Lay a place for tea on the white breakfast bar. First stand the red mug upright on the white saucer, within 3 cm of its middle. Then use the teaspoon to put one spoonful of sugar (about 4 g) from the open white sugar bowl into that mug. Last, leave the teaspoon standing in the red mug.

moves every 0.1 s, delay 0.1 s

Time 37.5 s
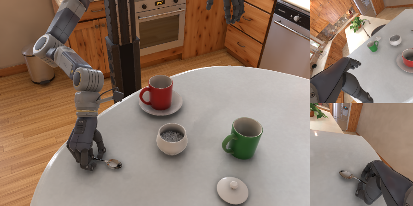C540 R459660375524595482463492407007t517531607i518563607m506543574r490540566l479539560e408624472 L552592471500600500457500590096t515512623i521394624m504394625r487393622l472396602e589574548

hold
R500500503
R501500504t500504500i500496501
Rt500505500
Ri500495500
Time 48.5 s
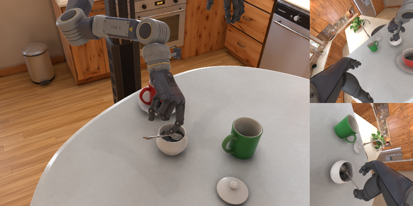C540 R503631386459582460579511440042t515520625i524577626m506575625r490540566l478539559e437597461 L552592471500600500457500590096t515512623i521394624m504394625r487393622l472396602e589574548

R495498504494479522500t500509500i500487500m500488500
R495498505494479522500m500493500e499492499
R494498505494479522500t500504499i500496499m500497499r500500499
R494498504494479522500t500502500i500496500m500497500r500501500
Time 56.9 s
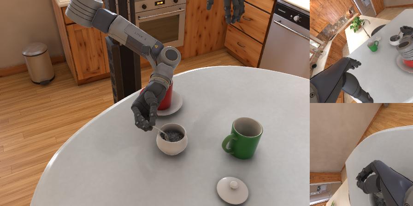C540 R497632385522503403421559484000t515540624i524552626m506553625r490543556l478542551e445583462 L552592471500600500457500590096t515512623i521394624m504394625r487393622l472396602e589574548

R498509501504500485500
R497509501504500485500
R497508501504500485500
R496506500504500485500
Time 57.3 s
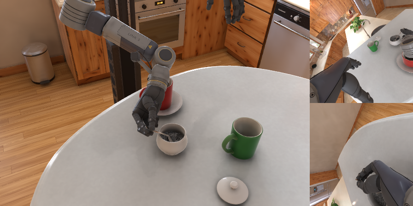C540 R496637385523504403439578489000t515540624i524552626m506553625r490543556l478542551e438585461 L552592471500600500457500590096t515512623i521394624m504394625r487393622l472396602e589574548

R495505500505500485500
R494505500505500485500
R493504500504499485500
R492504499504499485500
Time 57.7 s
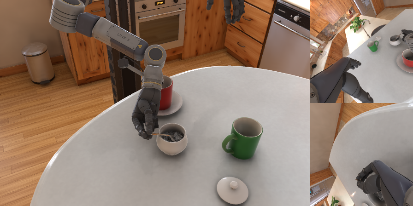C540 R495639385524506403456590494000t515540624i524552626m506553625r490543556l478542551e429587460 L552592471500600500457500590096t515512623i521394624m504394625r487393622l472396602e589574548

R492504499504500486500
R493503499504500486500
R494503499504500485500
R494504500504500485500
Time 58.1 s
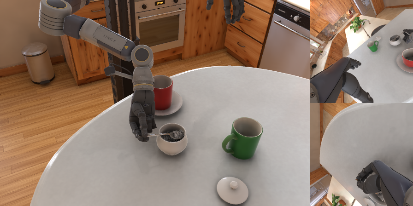C540 R492641384525506403477597500000t515540624i524552626m506553625r490543556l478542551e420590461 L552592471500600500457500590096t515512623i521394624m504394625r487393622l472396602e589574548

R495503501504500485500
R496503500504500485500
R498503501504499486500e487508503
R498502501504500487500
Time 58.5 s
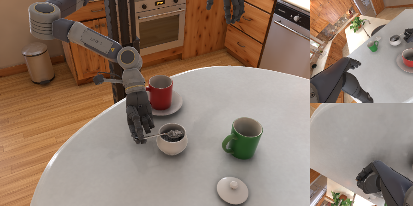C540 R490643383526506404500600507000t515540624i524552626m506554625r490543556l478542551e412594463 L552592471500600500457500590096t515512623i521394624m504394625r487393622l472396602e589573548

R498501501503500490500
R499501501501500494500
R499500501500500497500
hold
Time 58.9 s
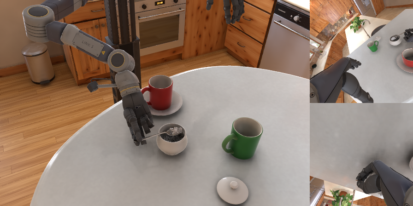C540 R489644383527506404514599510000t515540624i524552626m506554625r490543556l478542551e409596464 L552592471500600500457500590096t515512623i521394624m504394625r487393622l472396602e590573548

R500499502
hold
hold
hold
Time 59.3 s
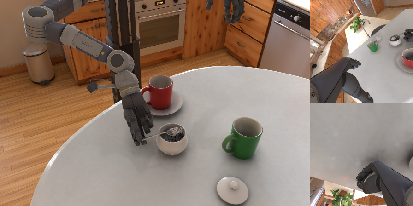C540 R490644383527506404514599510000t515540624i524552626m506554625r490543556l478542551e408596464 L552592471500600500457500590096t515512623i521394624m504394625r487393622l472396602e590573548

R499496504500499500500
R499493507501497500500
R498489511501496499500
R497484515500494499500
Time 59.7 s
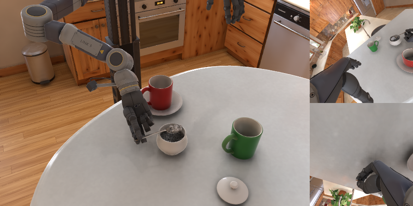C540 R490642385530507405513598511000t515540624i524552626m506554625r490543556l478542551e406594464 L552592471500600500457500590096t515512623i521394624m504394625r487393622l472396602e590573548

R497480520500492499500
R496478525501490498500
R496478528501489498500
R495481529501488498500
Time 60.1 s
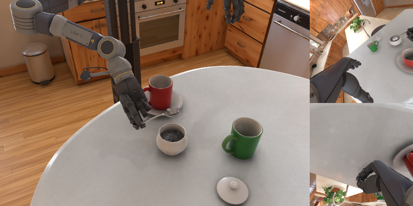C540 R489634394542507410514598514000t515540624i524552626m506554625r490543556l478542551e396588468 L552592471500600500457500590096t515512623i521394624m504394625r487393622l472396602e590573548

R495487531501487498500e476486514
R496492531501487498500
R496497531501487498500
R496502530501488498500
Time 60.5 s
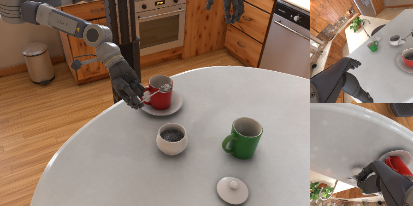C540 R487629408559507420514597518000t515540624i524552626m506554625r490543556l478542551e385584475 L552592471500600500457500590096t515512623i521394624m504394625r487393622l472396602e589574548

R496505526501489498500
R497505521501491498500
R499504515501494499500
R500504510500496500500
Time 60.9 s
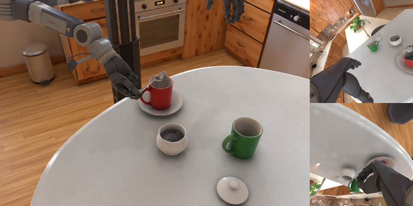C540 R486631419571506430513597522000t515540624i524552626m506554625r490543556l478542551e379585480 L552592471500600500457500590096t515512623i521394624m504394625r487393622l472396602e589574548

R500502505500498500500
hold
hold
hold
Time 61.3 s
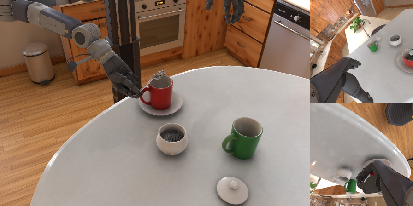C540 R486632420573506432513597523000t515540624i524552626m506554625r490543556l478542551e379585480 L552592471500600500457500590096t515512623i521394624m504394625r487393622l472396602e589574548

hold
hold
R500498502498500502500
R500496502496500504500
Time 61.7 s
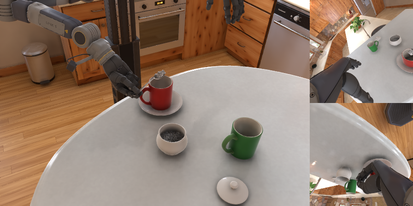C540 R486632420573506431512597522000t515540624i524552626m506554625r490543556l478542551e379585480 L552592471500600500457500590096t515512623i521394624m504394625r487393622l472396602e589574548

R501494503493500507500
R501491504490500510500
R502490504488500512500t503511496
R502489503487500512500
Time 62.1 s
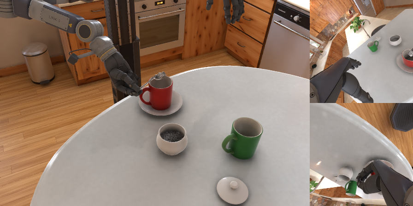C540 R486629421572507431497600508000t515540624i524552626m506554625r490543556l478542551e382580478 L552592471500600500457500590096t515512623i521394624m504394625r487393622l472396602e589574548

R502489503487500512500
R501490504487500512500e511495493
R502491505487500512500e513504491
R504492506487500513500e516502489
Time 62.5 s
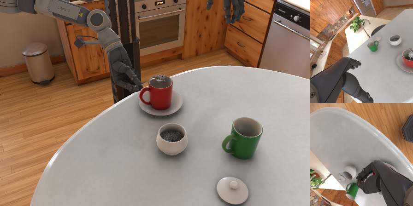C540 R487625422571507430481598490000t515540624i524552626m506554625r490543556l478542551e386578475 L552592471500600500457500590096t515512623i521394624m504394625r487393622l472396602e589574548

R505494507487500513500
R505495507487500512500
R506495507487500512500
R506496508487500512500e522500489
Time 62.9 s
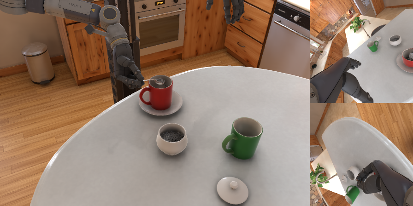C540 R489622424570506428463588471000t515540624i524552626m506554625r490543556l478542551e395575471 L552592471500600500457500590096t515512623i521394624m504394625r487393622l472396602e589574548

R506498508487500512500e522511488
R506501508487501513500e524508487
R507503509487501512500
R508505509488500511500
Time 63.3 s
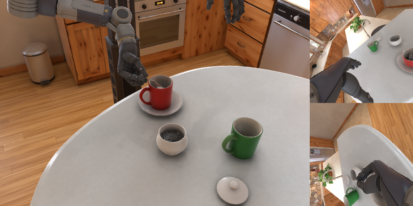C540 R492622427568505427447572455000t515540624i524552626m506554625r490543556l478542551e405578465 L552592471500600500457500590096t515512623i521394624m504394625r487393622l472396602e589574548

R507506508490500510500
R505508507491500509500
R503510506493500506500
R502510504495501504500
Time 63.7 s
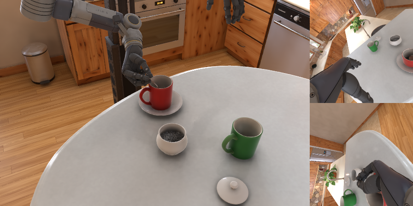C540 R495626430568504427437555445000t515540624i524552626m506554625r490543556l478542551e415579463 L552592471500600500457500590096t515512623i521394624m504394625r487393622l472396602e589574548

R501507503497501503500
R500505503499500502500
hold
hold
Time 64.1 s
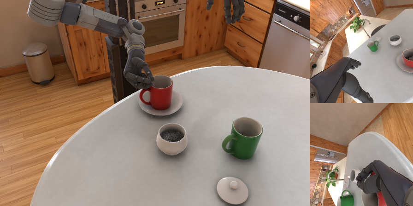C540 R496628431567504426435551443000t515540624i524552626m506554625r490543556l478542551e418581462 L552592471500600500457500590096t515512623i521394624m504394625r487393622l472396602e589574548

R500499501
hold
hold
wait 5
R499500501499500500500t502505498i499497498m500498499
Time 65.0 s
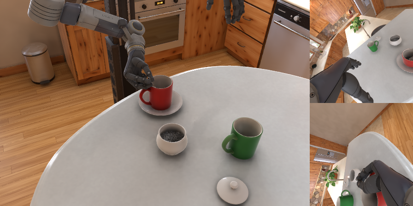C540 R496628431567504426435551443000t515540624i524552626m506554625r490543556l478542551e418581462 L552592471500600500457500590096t515512623i521394624m504394625r487393622l472396602e589574548

Rt501500500i500499500m500499500
Rt500499500i500501500m500502500
R500499502t500498500i500503500m500503500
Rt500497500i500505500m500504500
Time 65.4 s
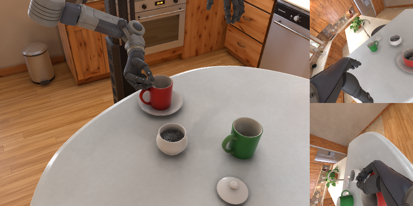C540 R496628431567503426435551443003t515538624i524554626m506556625r490543556l478542551e418581462 L552592471500600500457500590096t515512623i521394624m504394625r487393622l472396602e589574548

Rt500492500i500511500m500508500r500499502l500499501
R499499501t500493500i500509500m500506500r500496504l500500503
Ri500505499r500499505l500499503
Rr500499503l501497504
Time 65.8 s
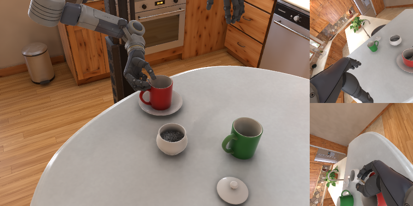C540 R496628431567503426435551443017t515531624i524563626m506563625r490541560l478541554e418581462 L552592471500600500457500590096t515512623i521394624m504394625r487393622l472396602e589574548

Rr500501504l501498504
R498499503l501499503
R496498505r500501503
R492496509r500500502l500500502
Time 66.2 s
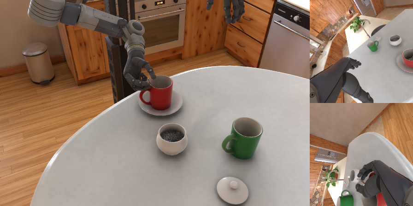C540 R495628432567503426435551443018t515531624i524563625m506563625r490541564l479539558e418581462 L552592471500600500457500590096t515512623i521394624m504394625r487393622l472396602e589574548

R487493514
R484488517r500499501
R483482519r500499501
R484482517
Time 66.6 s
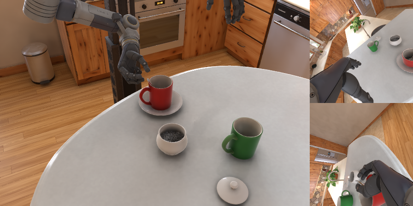C540 R489623438567503426435551443018t515531624i524563625m506563625r490541565l478539559e413577463 L552592471500600500457500590096t515512623i521394624m504394625r487393622l472396602e589574548

R489486513500500500500
R494492508
R498496503
hold
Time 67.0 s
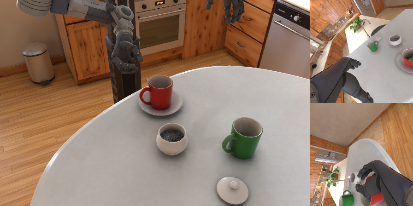C540 R486619442567504426435551443018t515531624i524563625m506563625r490540566l478539559e411575464 L552592471500600500457500590096t515512623i521394624m504394625r487393622l472396602e589574548

hold
hold
hold
hold
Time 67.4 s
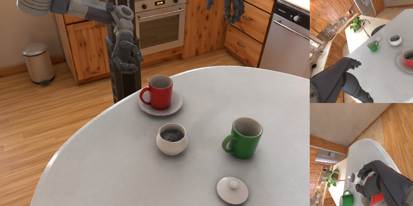C540 R486619441567503426435551443018t515531624i524563625m506563625r490540566l478539559e411575464 L552592471500600500457500590096t515512623i521394624m504394625r487393622l472396602e589574548

hold
hold
hold
hold
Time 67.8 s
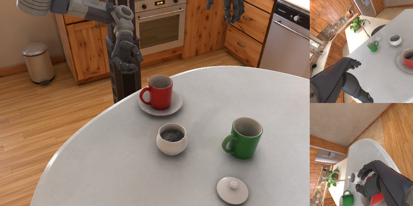C540 R486619442567503426435551443018t515531624i524563625m506563625r490540566l478539559e411575464 L552592471500600500457500590096t515512623i521394624m504394625r487393622l472396602e589574548

hold
hold
hold
hold
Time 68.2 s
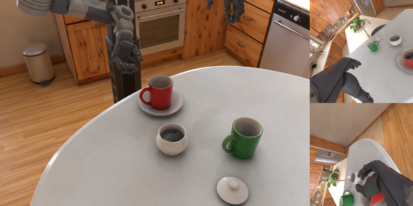C540 R486619441567504426435551443018t515531624i524563625m506563625r490540566l478539559e411575464 L552592471500600500457500590096t515512623i521394624m504394625r487393622l472396602e589574548

done
